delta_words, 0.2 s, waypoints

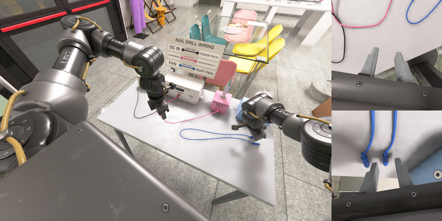R 486 628 350, 50 87 6, -11 0 99, 32. L -17 502 399, 15 99 7, 42 0 -91, 32. Camera 1476, 0 77 64, 100 0 0

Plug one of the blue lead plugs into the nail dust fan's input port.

R left 1 down 9 near 1 tipaway 0 L right 0
